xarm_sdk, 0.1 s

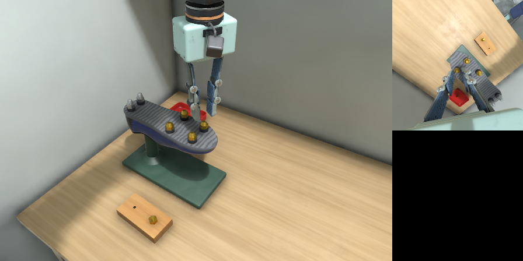R 653 168 238, 0 0 -100, -96 29 0, 24. Base. Camera 322 -182 580, 51 57 -64, 74 -67 -1
arm.set_servo_cartesian([652.8, 168.2, 237.8, 179.8, 0.0, -106.9])
arm.set_gripper_position(147)
base.move(0.0, 0.0, 0.0)

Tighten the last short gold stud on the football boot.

arm.set_servo_cartesian([641.7, 164.9, 260.8, 179.8, 0.0, -101.9])
arm.set_gripper_position(356)
